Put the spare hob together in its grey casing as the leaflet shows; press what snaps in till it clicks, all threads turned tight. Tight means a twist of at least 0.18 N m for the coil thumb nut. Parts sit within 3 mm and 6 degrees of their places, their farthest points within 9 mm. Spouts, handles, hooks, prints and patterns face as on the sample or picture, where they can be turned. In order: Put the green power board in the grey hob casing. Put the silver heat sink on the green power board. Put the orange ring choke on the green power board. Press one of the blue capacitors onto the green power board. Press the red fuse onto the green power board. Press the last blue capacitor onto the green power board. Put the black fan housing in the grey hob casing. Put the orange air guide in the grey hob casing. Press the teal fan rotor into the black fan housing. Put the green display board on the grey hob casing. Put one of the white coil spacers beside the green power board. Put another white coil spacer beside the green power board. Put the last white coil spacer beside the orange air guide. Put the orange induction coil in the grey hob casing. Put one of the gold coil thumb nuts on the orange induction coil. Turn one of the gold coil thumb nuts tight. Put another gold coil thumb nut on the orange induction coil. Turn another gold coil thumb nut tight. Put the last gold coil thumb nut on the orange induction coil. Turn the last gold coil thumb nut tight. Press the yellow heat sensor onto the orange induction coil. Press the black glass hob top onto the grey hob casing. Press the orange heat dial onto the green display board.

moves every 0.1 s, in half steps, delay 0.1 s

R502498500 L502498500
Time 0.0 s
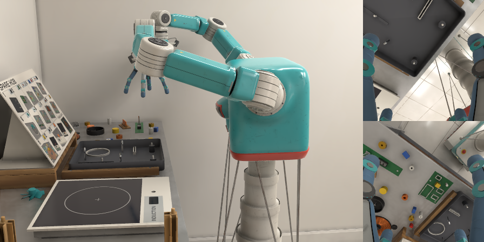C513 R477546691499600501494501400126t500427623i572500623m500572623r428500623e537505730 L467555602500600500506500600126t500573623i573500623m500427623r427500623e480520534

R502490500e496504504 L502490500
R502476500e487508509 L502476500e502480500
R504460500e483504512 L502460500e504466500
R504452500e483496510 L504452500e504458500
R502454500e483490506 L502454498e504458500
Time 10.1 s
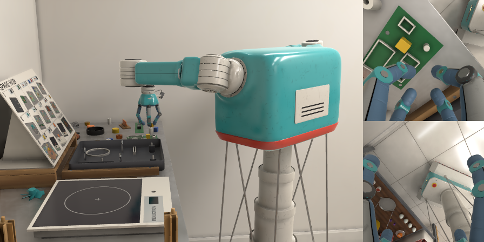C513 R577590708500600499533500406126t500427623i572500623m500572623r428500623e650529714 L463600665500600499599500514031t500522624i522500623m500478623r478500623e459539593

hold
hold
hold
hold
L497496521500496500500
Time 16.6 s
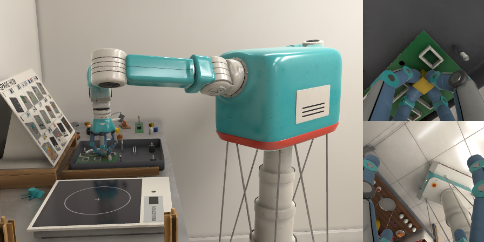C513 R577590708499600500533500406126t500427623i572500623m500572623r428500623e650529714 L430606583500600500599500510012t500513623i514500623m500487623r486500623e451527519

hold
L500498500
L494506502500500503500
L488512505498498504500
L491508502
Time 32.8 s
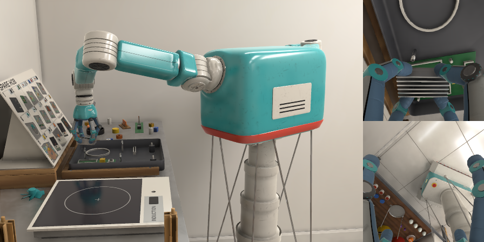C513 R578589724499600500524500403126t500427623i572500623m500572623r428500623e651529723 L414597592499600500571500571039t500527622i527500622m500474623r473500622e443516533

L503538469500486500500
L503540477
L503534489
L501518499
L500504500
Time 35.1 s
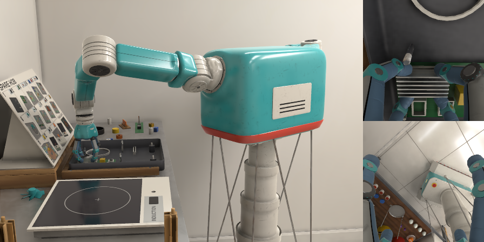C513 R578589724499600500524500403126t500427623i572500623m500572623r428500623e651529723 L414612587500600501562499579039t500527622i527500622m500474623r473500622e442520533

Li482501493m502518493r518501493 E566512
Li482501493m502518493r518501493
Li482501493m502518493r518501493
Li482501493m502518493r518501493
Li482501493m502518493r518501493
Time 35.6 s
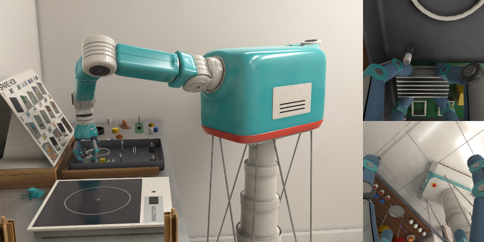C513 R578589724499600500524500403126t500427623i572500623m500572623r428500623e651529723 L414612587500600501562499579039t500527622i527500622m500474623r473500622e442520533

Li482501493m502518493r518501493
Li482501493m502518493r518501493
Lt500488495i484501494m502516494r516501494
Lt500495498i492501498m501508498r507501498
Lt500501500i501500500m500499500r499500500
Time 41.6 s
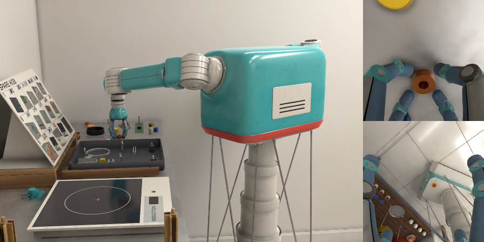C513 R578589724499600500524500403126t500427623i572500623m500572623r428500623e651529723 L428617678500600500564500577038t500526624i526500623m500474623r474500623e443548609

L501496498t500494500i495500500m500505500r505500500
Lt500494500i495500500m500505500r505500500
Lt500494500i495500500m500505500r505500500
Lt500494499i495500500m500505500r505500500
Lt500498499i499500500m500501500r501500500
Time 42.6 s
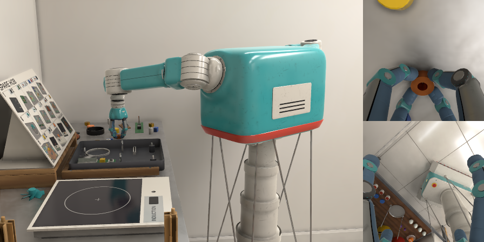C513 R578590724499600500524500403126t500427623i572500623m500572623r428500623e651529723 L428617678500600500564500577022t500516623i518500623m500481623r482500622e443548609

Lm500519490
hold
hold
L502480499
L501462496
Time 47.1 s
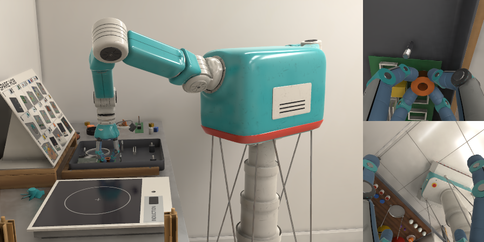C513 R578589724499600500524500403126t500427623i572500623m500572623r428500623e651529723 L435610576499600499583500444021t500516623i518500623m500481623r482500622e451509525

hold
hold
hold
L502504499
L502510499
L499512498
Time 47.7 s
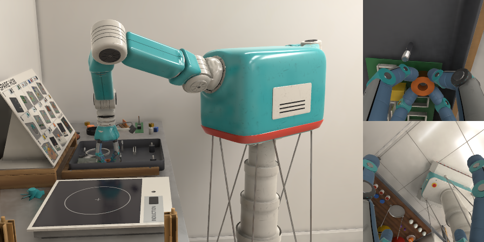C513 R578589724499600500524500403126t500427623i572500623m500572623r428500623e651529723 L435612576499600499583500444021t500516623i518500623m500481623r482500622e450510525

L500510500
hold
hold
hold
Lt500493497i490500496m500510496r509500496
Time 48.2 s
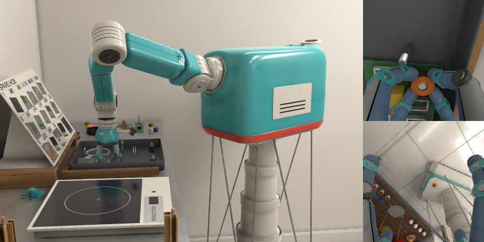C513 R578589723499600500524500403126t500427623i572500623m500572623r428500623e651529723 L435613576498600500583501444021t500516623i518500623m500482622r482500622e450511525

Lt500499500i499500500m500499500r501500500
Lt500501500i501500500m500498500r499500500
L501504502t500502500i502500500m500497500r497500500
Lt500503499i503500499m500496500r497500499
hold
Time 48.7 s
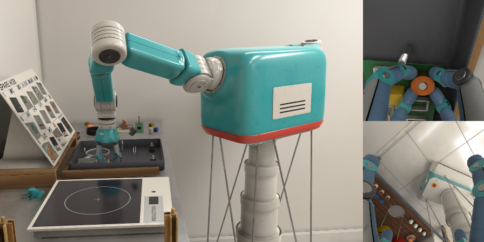C513 R578589723499600500524500403126t500427623i572500623m500572623r428500623e651529723 L435613576498600500583501444024t500519624i520500623m500481622r480500623e450511525

Lm500495501r498500500
Li500500501m500494501r497500501
Li499500500m500493501
L501502502i499500500m500492502r496500501
L501496502
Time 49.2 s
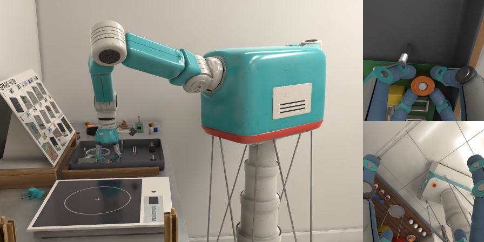C513 R578589723499600500524500403126t500427623i572500623m500572623r428500623e651529723 L435613576498600500583501444026t500521623i522500623m500481621r480500622e450511525

L501486502m500491502
L501476502m500491502r495500501
L500468500r499500501
L499474498t500501500m500498501r502500500
L502486499i501500500m500504500r502500500
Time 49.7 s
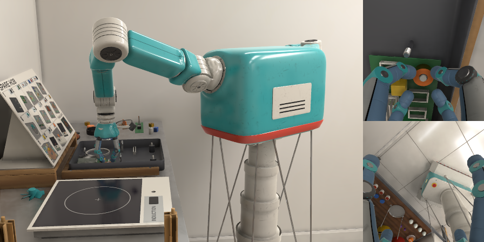C513 R578589724499600500524500403126t500427623i572500623m500572623r428500623e651529723 L435608576499600499583500444035t500521623i521500623m500472623r476500623e452508524

Lt500501500m500506499
Lt500501500
L499498498
L499490498m500501500
L499474498r499500500
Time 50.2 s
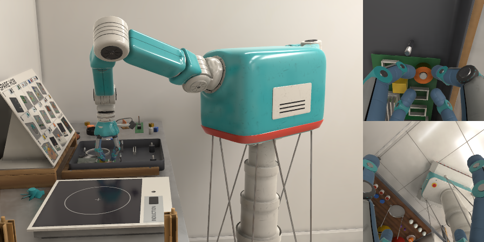C513 R578589724499600500524500403126t500427623i572500623m500572623r428500623e651529723 L435607576499600499583500444031t500522623i522500623m500477623r478500623e452508524

L499464511
L496464528500498500500
L494470548498482501500
L490482564498456501500
L489490574498436501500
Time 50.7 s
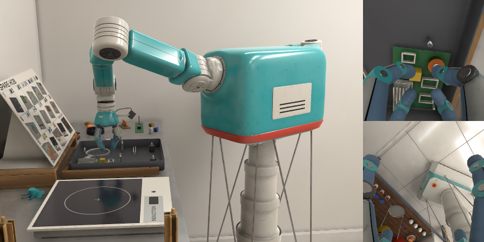C513 R578589724499600500524500403126t500427623i572500623m500572623r428500623e651529723 L434600584499600499588500452031t500522623i522500623m500478623r477500623e452508524

L489494581496430501500
L490496583496428501500e450548561
L491498580496428501500e457540563
L490498576497428503500
L489498574497426503500
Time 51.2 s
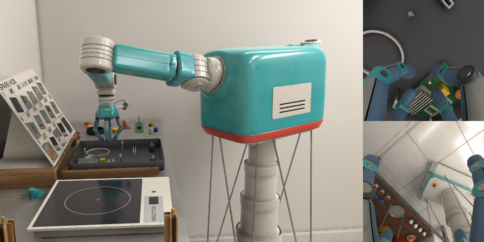C513 R578590724499600500524500403126t500427623i572500623m500572623r428500623e651529723 L431599605501600496599500515031t500522623i522500623m500478623r477500623e439520539

L490498576497426503500
L492498576497426503500
L492498576497426503500
L490498576497426505500
L489498574495428506500
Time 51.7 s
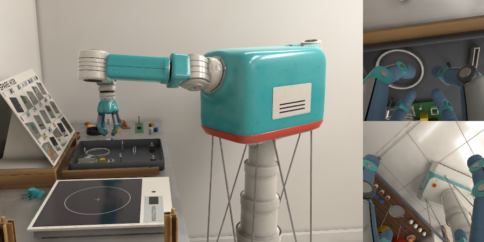C513 R578589724499600500524500403126t500427623i572500623m500572623r428500623e651529723 L428599626503600493566503575031t500522623i522500623m500478623r477500623e432529557

L492498576495428506500
L492498576495428506500
L490498576496426507500e505510578
L490498572496430507500
L492496569498434507500
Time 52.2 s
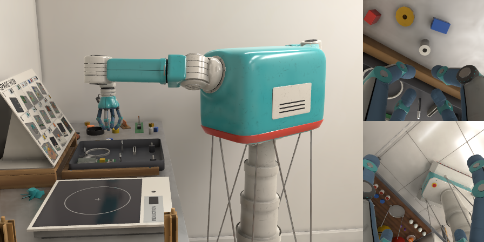C513 R578589724499600500524500403126t500427623i572500623m500572623r428500623e651529723 L425599646503600491505509599031t500522623i522500623m500478623r477500623e431534578

L493498554497444505500
L495498539497460505500
L498498521499476502500
L500496508
hold
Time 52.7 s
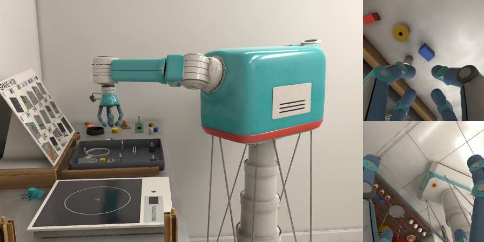C513 R578590724499600500524500403126t500427623i572500623m500572623r428500623e651529723 L423599658504599490467511594031t500522623i522500623m500478623r477500623e434537593

hold
hold
hold
hold
L501496496
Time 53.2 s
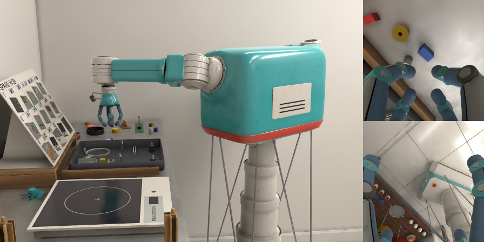C513 R578589724499600500524500403126t500427623i572500623m500572623r428500623e651529723 L423599658504599490467511594031t500522623i522500623m500478623r477500623e434537593

hold
hold
hold
L498512501501498498500
L494528502505498494500
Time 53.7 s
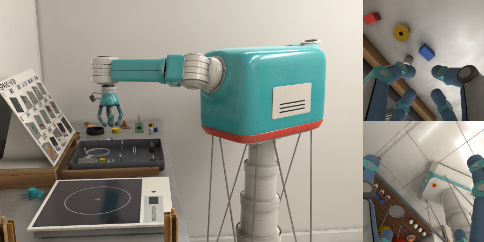C513 R578589724499600500524500403126t500427623i572500623m500572623r428500623e651529723 L423599658504599490467511594031t500522623i522500623m500478623r477500623e434536593

L490544503506498494500
L490550503508496493500
L494548502506498494500
L498540499
L499528498
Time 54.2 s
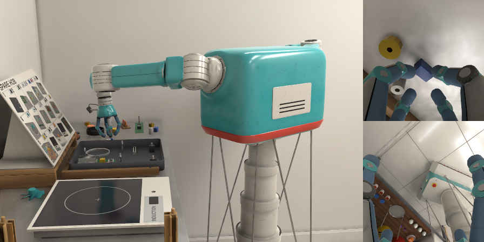C513 R578589724499600500524500403126t500427623i572500623m500572623r428500623e651529723 L421611659510599495465508593031t500522623i522500623m500478623r477500623e435543593

L502520499
hold
L499502498
hold
hold
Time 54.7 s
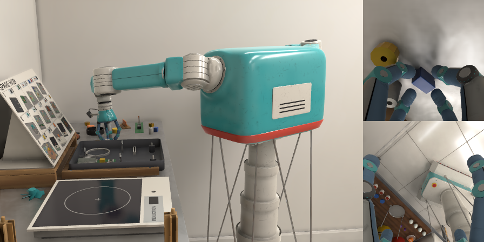C513 R578589724499600500524500403126t500427623i572500623m500572623r428500623e651529723 L421616659510599495465508593031t500522623i522500623m500478623r477500623e435546594

hold
Lt500496500i496500500m500504500r504500500
hold
Lt500496500i496500500m500504500r504500500
Lt500496500i496500500m500505500r504500500
Lt500496500i495500500r504500500
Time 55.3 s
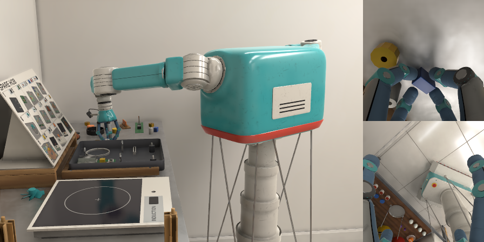C513 R578589724499600500524500403126t500427623i572500623m500572623r428500623e651529723 L421616659510599495465508594023t500518623i519500623m500481623r481500623e435546594

Lt500496500i501500500m500505500r499500500
Lt500496500i501500500m500505500r499500500
Lt500496500m500505500
Lt500501500m500505500
Lt500495497i491500496m500508495r509500496
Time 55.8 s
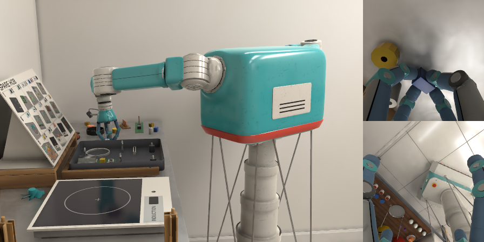C513 R578590724499600500524500403126t500427623i572500623m500572623r428500623e651529723 L421616659509599495465508594013t500513624i519500624m500487624r480500623e435546594

Lt500489493i482500491m500516490r517500491
Lt500483490i477500487m500521485r523500487
Lt500484491i479500488m500520487r521500489
hold
hold
L502480499
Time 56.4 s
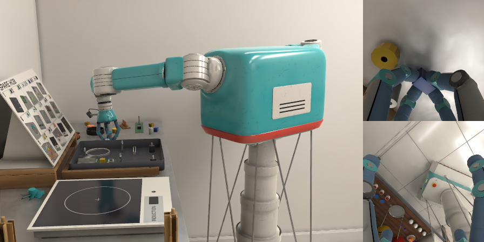C513 R578589724499600500524500403126t500427623i572500623m500572623r428500623e651529723 L421616659509599495465508594010t500513622i517500622m500489622r483500622e435546594

L501462498
L500444485
L500436471500504500500
L494444447500524500500
L493460427500546500500
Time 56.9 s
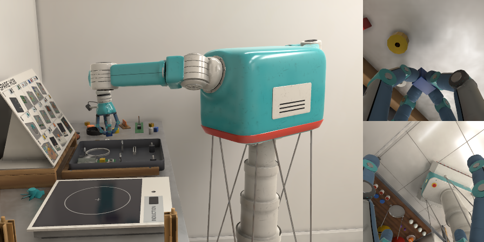C513 R578590724499600500524500403126t500427623i572500623m500572623r428500623e651529723 L421606656509599495466507594010t500513622i517500622m500489622r483500622e433540589

L492476411500558500500
L493488402500564500500
L493496400499568498500
L493498400499568498500
L493496400500568500500
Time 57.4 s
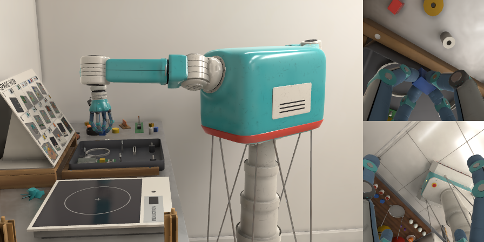C513 R578589724499600500524500403126t500427623i572500623m500572623r428500623e651529723 L419600632505599491518508598010t500513622i517500622m500489622r483500622e431534568

L493496400500570500500
L493498400500572500500i479501489r520501490
L493498400499572498500i479501489r520501490
L492496398499570498500i479501488r520501489
L493498400500568500500i479502488r520502489
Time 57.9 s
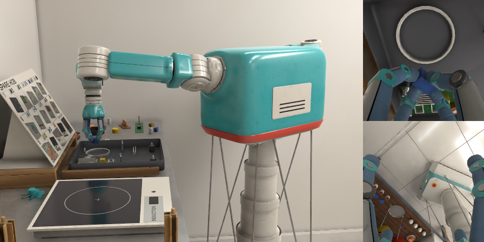C513 R578589724499600500524500403126t500427623i572500623m500572623r428500623e651529723 L417600605499599490574508567010t500513622i516500622m500489622r483500622e436525545

L493500402500564500500i479502488r520502489
L493502408500556500500i479502488r520502489
L492508419500544500500i479502488r520502489
L494516433498532499500i479502488m500519488r520502489
L498526459499518498500i479502488r520502489
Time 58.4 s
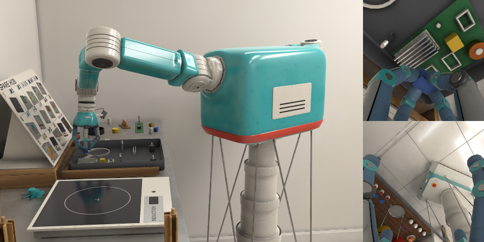C513 R578589724499600500524500403126t500427623i572500623m500572623r428500623e651529723 L414601580493599492598509519010t500513622i516500622m500489622r483500622e446513529

L500530479500506500500i479502488r520502489
L500518492i479502488r520502489
Li479502488r520502489
Li479502488r520502489
Li479502488r520502489
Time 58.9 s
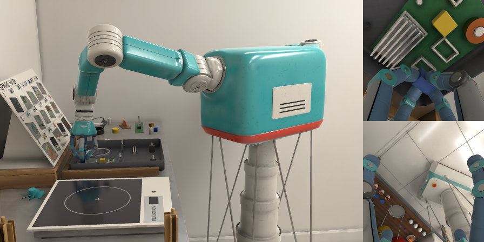C513 R578589724499600500524500403126t500427623i572500623m500572623r428500623e651529723 L414607575492599491599508511010t500513622i516500622m500489622r483500622e447513528

Li479502488r520502489
Li479502488r520502489
L500498500i479502488r520503489
L501498502i479503488r520503489
Li479503488r520503489
Li479503488r520503489
Li479503488r520503489
Li479503488r520503489
L502504499i479503488r520503489
L502516499499498498500i479503488r520503489
L501522498i479503488r520503489
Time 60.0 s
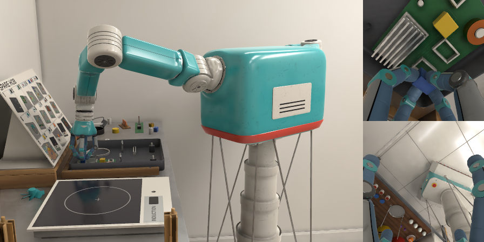C513 R578589724499600500524500403126t500427623i572500623m500572623r428500623e651529723 L414607575492599491599508511010t500513622i516500622m500489622r483500622e447513528

L501520498i479503488r520503489
L502518499i479503488r520503489
L502526499499500498500i479503488r520503490
L501528498i480503489r520503490
L501526498t500486492i479500489m500520488r521500489
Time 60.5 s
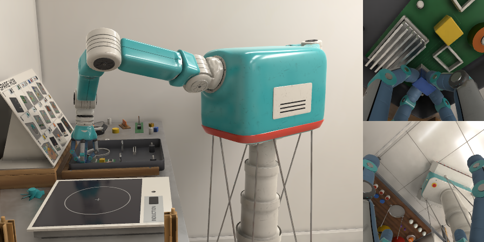C513 R578589724499600500524500403126t500427623i572500623m500572623r428500623e651529723 L414611575493599491599508513010t500512622i516500622m500489622r482500622e445516529

hold
L501526498
hold
hold
L502526499489500497500
L501526502482500497500
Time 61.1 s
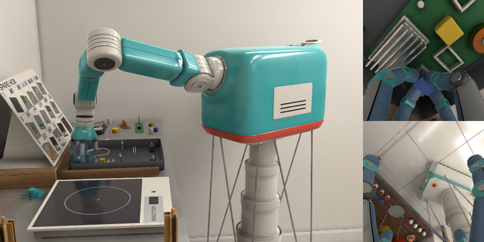C513 R578590723499600500524500403126t500427623i572500623m500572623r428500623e651529723 L414611575493599492599508513010t500513622i516500622m500489622r482500622e445516529

L500526500491500490500
L496502499500500500500
R496498499
hold
hold
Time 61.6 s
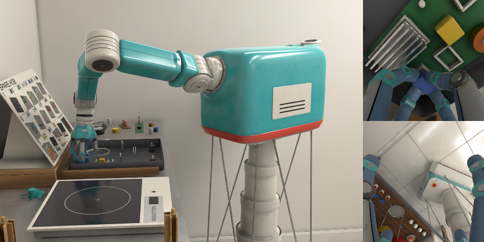C513 R578590724499600500524500403126t500427623i572500623m500572623r428500623e651529723 L414611575493599488599509512010t500513622i516500623m500489622r482500622e445516530

hold
L500502500
L499494498
L501488496
L501488496i478500487m500520487
hold
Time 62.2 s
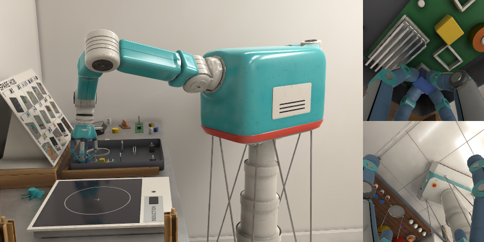C513 R578590724499600500524500403126t500427623i572500623m500572623r428500623e651529723 L414610575493599488599509512010t500513622i516500623m500489622r483500622e445516530

L502496499
hold
hold
L499500498505500496500
L498502499509498495500
L497502497
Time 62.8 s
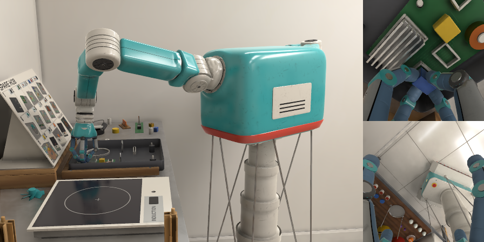C513 R578590724499600500524500403126t500427623i572500623m500572623r428500623e651529723 L414609575494599489599508512010t500513622i516500623m500489622r483500622e445515529

L498502499502500499500
L499502498
L501502496
L501502496
hold
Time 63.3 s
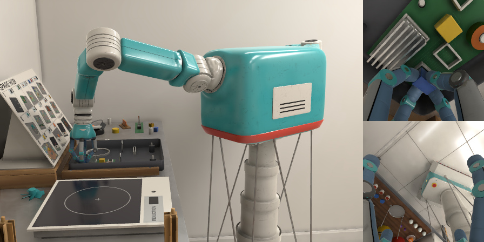C513 R578590724499600500524500403126t500427623i572500623m500572623r428500623e651529723 L414610575495600492599506513010t500513622i516500623m500489622r483500622e446515529

L503502497
hold
L502504499
Lm501520487
L500502500m501520487
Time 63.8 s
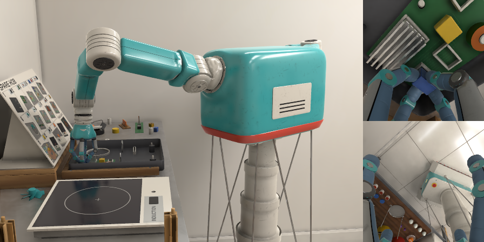C513 R578590724499600500524500403126t500427623i572500623m500572623r428500623e651529723 L414610575495600492599506513010t500513622i516500623m500489622r483500622e446515529

L498502501i478500486m501520487
L498502499m502520487
Li478500487m502520487
L499502496m502520487
Lm502520487
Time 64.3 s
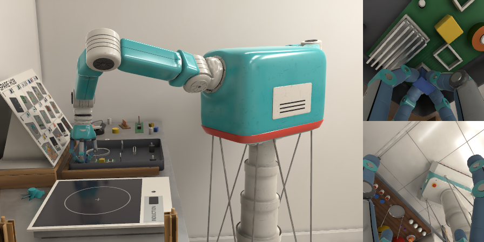C513 R578590723499600500524500403126t500427623i572500623m500572623r428500623e651529723 L414610575495600491599506513010t500513622i516500622m500489622r483500622e445515529

L501502496m502520487
Lm502520487
L501504498m502520487
Lm502520487
L499510498m502520487
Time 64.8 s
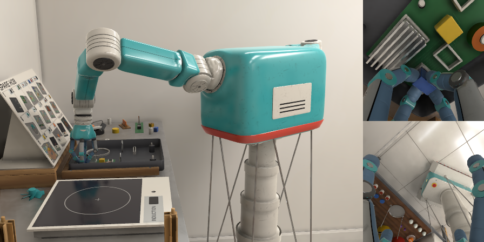C513 R578590724499600500524500403126t500427623i572500623m500572623r428500623e651529723 L414611575495600492599506513010t500513622i516500622m500489622r483500622e446515529

L499518498m502520487
L501522498m502520488
L501528498m502519488
Li479500488
hold
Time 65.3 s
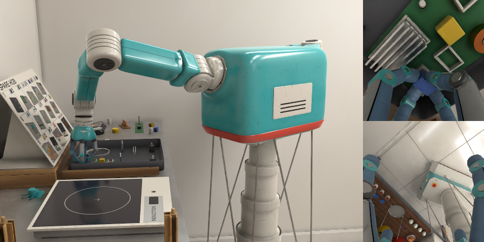C513 R578590723499600500524500403126t500427623i572500623m500572623r428500623e651529723 L414611575494600492599507513010t500513622i516500622m500489622r482500622e445516529

hold
L502526499491500497500
L500526500484500496500
L498526499491500490500
L497528497502500485500
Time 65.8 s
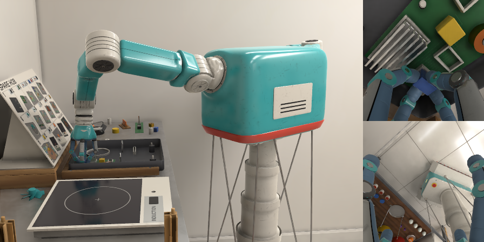C513 R578590723499600500524500403126t500427623i572500623m500572623r428500623e651529723 L414611575495599488599507513010t500513622i515500622m500489622r482500622e444517530

L498528494509500489500
L500526492512500498500
L502526493509500508500
L505524496502500514500
L506522498491500513500
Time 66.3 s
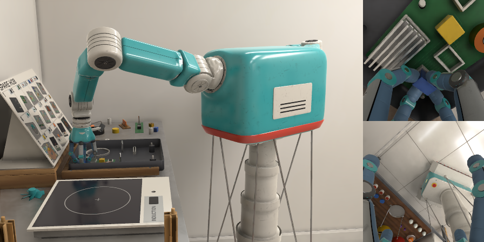C513 R578590723499600500524500403126t500427623i572500623m500572623r428500623e651529723 L413612575495600498599506513010t500513622i516500622m500489622r483500622e446515528

L504520501484500509500
L502522501480500498500
L501522502482500489500
L499522498492500488500
L501522496504500493500
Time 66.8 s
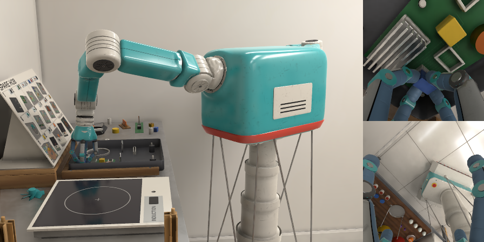C513 R578590723499600500524500403126t500427623i572500623m500572623r428500623e651529723 L414612575493599489599509513010t500513622i514500622m500489622r481500623e445517530

L501522496503500495500
hold
hold
L501526498
L501528498
